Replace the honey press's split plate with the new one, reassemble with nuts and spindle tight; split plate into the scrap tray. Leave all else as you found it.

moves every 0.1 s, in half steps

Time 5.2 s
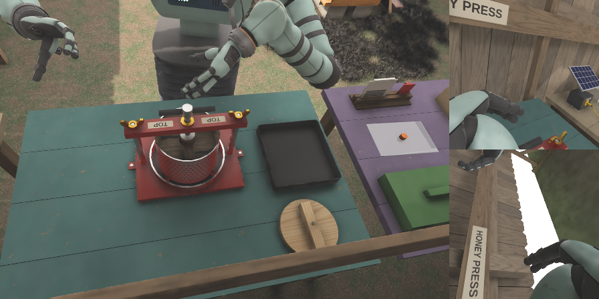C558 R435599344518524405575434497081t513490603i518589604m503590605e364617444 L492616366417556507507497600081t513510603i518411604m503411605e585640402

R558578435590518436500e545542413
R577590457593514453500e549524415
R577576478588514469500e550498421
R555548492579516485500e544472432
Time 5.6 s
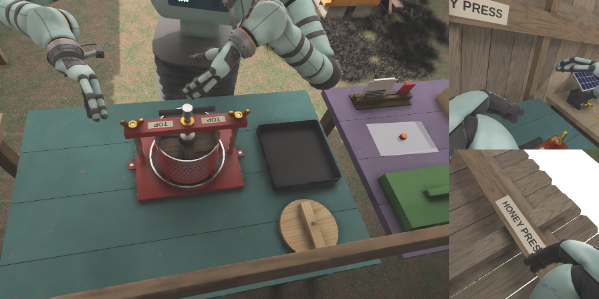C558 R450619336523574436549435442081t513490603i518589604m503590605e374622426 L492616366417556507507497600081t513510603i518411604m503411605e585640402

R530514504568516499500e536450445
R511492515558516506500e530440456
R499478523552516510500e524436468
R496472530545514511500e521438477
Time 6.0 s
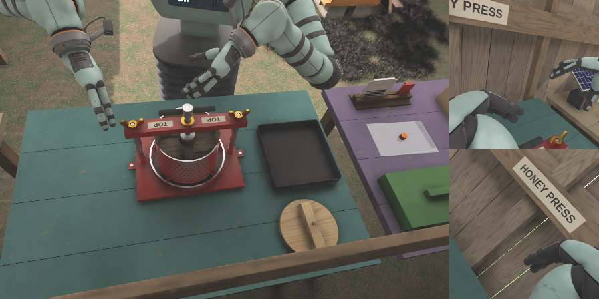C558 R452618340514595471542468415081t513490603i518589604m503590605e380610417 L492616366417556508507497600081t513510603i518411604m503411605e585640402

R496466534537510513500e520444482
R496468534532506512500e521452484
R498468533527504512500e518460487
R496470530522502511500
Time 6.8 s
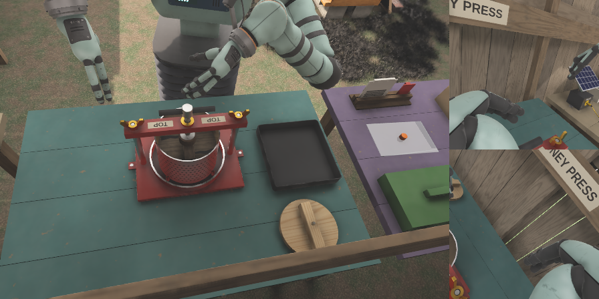C558 R450609351500600500539500408081t513490603i518589604m503590605e386593414 L492616366417556508507497600081t513510603i518411604m503411605e585640402

hold
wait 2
R500496504
R501494506
hold
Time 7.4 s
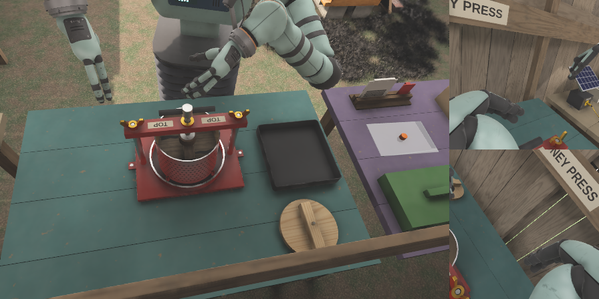C558 R450608352500600500539500408081t513490603i518589604m503590605e386593414 L492616366417556508507497600081t513510603i518411604m503411605e585640402

hold
L501496502499500498500t500499500
R504500503t500506501i500494501m500494500 L505492493493496488500t500494501i500506501m500506500
R506504503t500511501i500489501m500488500 L508488482487492477500t500489501i500511501m500512500
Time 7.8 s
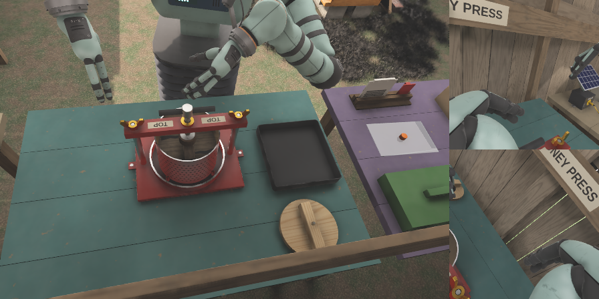C558 R450609352500600500539500408081t513491604i518588605m503589605e386593414 L493616365420559505505498600081t513508604i518413605m503412605e585638402

R509508504t500508501i500494501m500488500 L508486477484490472500t500492501i500506501m500512500
R512510505t500505500i500496500m500495500 L510486476483490470500t500494500i500504500m500505500
R515512506t500501500i500499500 L511484478481490470500t500496500i500502500
R517516506t500511501i500492501m500498500 L511484478481490470500t500484501i500511501m500504500
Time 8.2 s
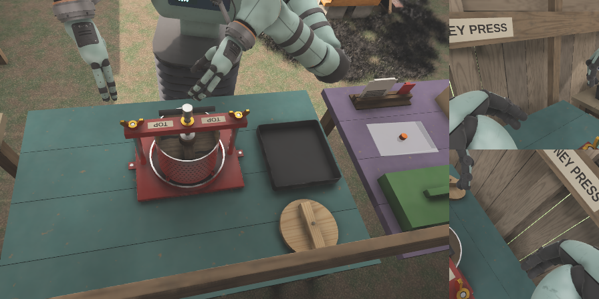C558 R452611352500600500539500408067t513500605i518579606m503579605e386594413 L495614359435575491499511599065t513499605i518421606m503422605e584627397

R520518507t500502500i500499500m500498500 L511486478483490470500t500499500i500502500m500502500
R522520506t500506500i500497500m500497500 L508486477483490470500t500491500i500504500m500504500
R519524505t501516499i500491500m500494500 L508486477483490470500t500506499i500497499m500499500
R516524505t500499500i500501500m500499500 L508486477482490471500
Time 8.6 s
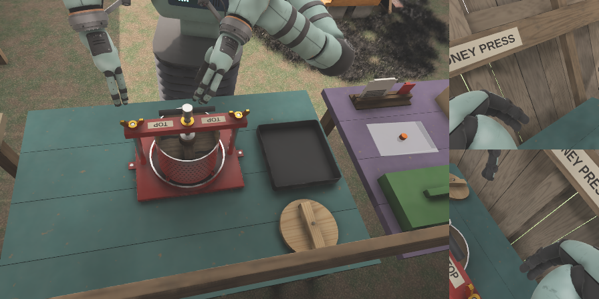C558 R456617353500600500539500408054t513508605i518574606m504575605e388596411 L498612353454586477496524597054t513492605i518426606m503425605e581618394

R515524506t500494500i500503500m500502500 L508486477482490471500
R512524505i500505499m500503500 L509486479482490469500
R509522504 L509488479482488469500
R506520503 L508492477483490470500t500501500
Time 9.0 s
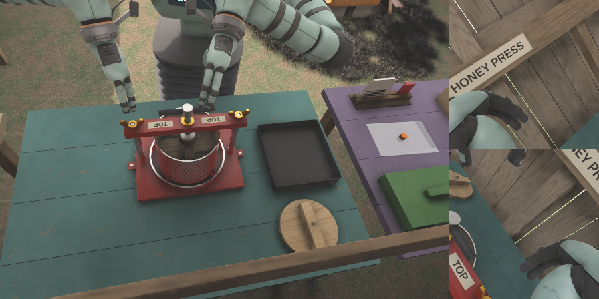C558 R459622353500600500539500408061t513503605i518576605m504576605e388599411 L500610347478590462495537593061t513497604i518423605m503423605e577611392

R502518503 L510498476482490471500
R502514503 L509508479483490473500
R502510503 L506522485488492479500
R501506502 L504532491492496486500
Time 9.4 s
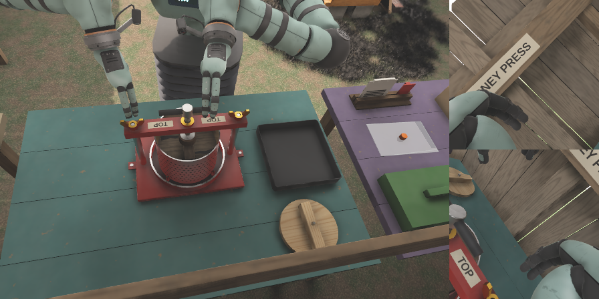C558 R459626354500600500539500408062t513502605i518576605m504576605e388601411 L502612342498587452498548587062t513498604i518423605m503423605e573610391

L503522498
hold
hold
hold
hold
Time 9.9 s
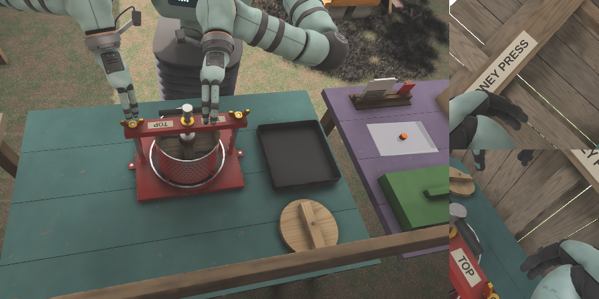C558 R459627354500600500539500408062t513502605i518576605m504576605e388602411 L503615341501587450499550587062t513498604i518423605m503423605e573612391

hold
L502496503
L502494503
hold
L500496504
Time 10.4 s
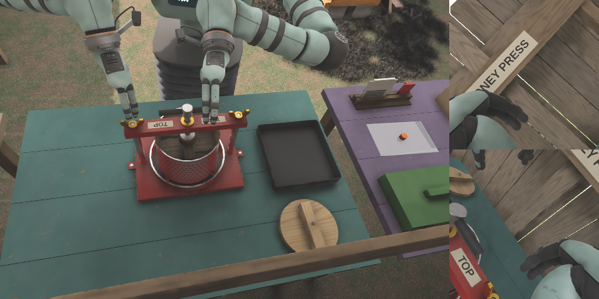C558 R459627353500600500539500408062t513502605i518576605m504576605e388602411 L503615341501587450499550587062t513498604i518423605m503423605e573612391

hold
hold
R500502504498502501500e503514496 L498516505
R498506508e497512502 L498536508
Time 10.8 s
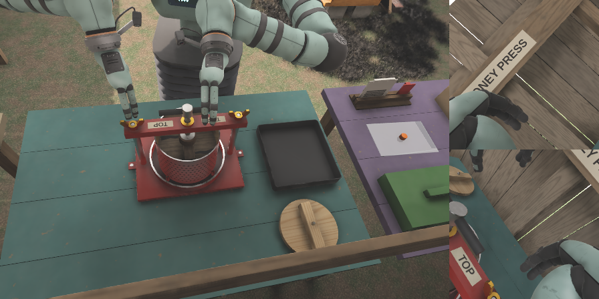C558 R459628354500600500539500408062t513502605i518576605m504576605e388603411 L502618342501587450499550587062t513498604i518423605m503423605e573613391

R496506509e497510502 L500550512
R496502509e497508502 L499554514
Re498504501 L501550513
L503534514
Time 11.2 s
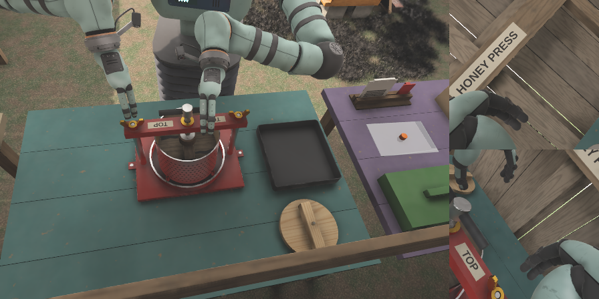C558 R458629355500600500539500408062t513502605i518576605m504576605e386604411 L502629344501587450499550587062t513498604i518423605m503423605e574620392

R501498502 L506516519
L507504524
L505498525
L501498530t499505500
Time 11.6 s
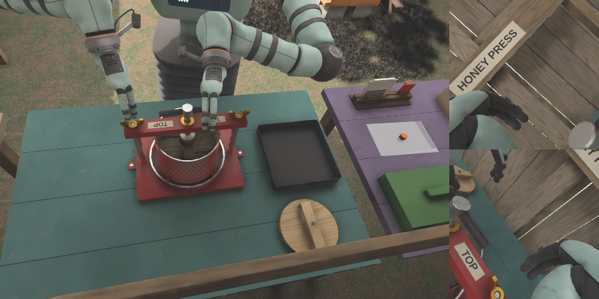C558 R458629355500600500539500408062t513502605i518576605m504576605e386604411 L503631348501587450498550587055t514491605i518423605m503423605e575622393

L495496537t499508499
L492496543t498510499
L487496542t498511499
L478498538t499510499
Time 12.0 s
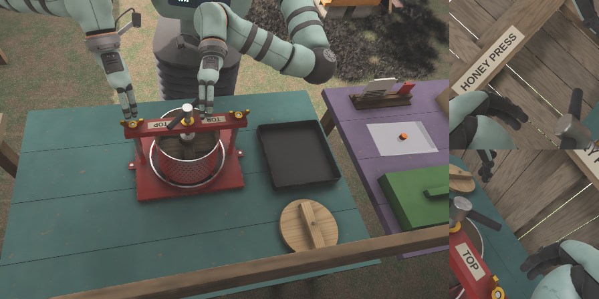C558 R458629355500600499539500408062t513502605i518576605m504576605e386604412 L501630356501587450498550587063t512499605i518423605m503423605e572625392

L472498532
L468498525t500504499
L465498520t500502499
L465496515t501500499
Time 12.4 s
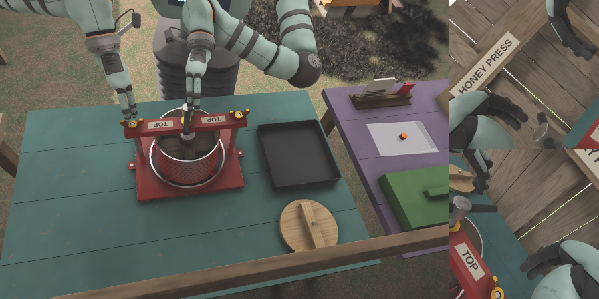C558 R458629355500600500539500408062t513502605i518576605m504576605e386604411 L493631360501587450499550587067t511503604i518423605m503423605e564628391

L478494510t501499500
L494492506t501498500
L513478499t501498501e511482496
L529464495500498500500t502497501e525470495
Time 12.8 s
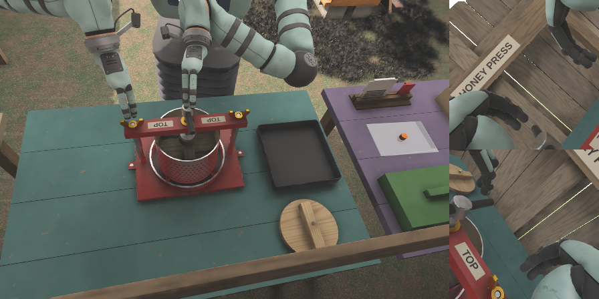C558 R458629355500600500539500408062t513502605i518576605m504576605e386604411 L493628360501587450499550587065t512501604i518423605m503423605e561627391

L545462498508494502500t501497501e538452495
L554470502515490503500e553426496
L555486508523486503500e556408501
L552500515530482504500e551406508
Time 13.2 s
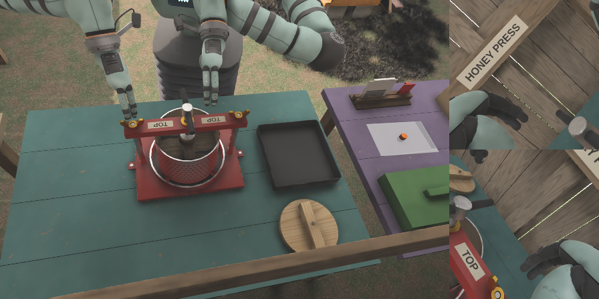C558 R458629355500600500539500408062t513502605i518576605m504576605e386604411 L504624361502592462490538592063t513499605i518423605m503423605e571612390

L549506518532480505500e545418514
L549508518533480506500e543428519
L550510516532480507500e543438524
L549508514531480506500e541450525
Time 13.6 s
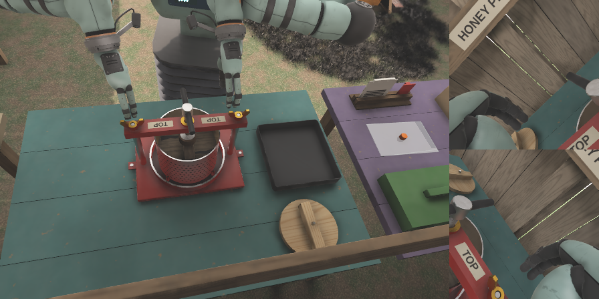C558 R458629355500600500539500408062t513502605i518576605m504576605e386604411 L515627365502599485474514595063t513498605i518423605m503423605e582595395

L545506514528484505500e533466523
L537506513525486504500e525486516
L521502509e516500507
L506498503504498500500e503502501
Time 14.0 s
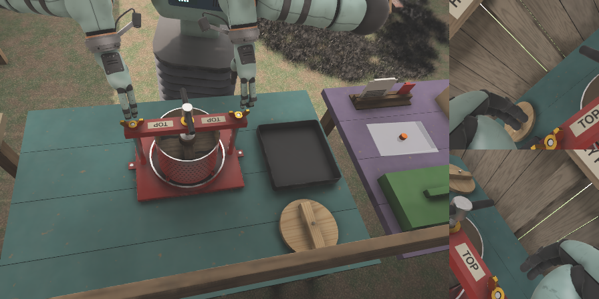C558 R458629355500600500539500408062t513502605i518576605m504576605e386604411 L521629367500600500466500594063t513498605i518423605m503423605e587590398

Le499504498
hold
hold
R506510485i500497500m500497500 L506510485t500498500i500503500m500503500
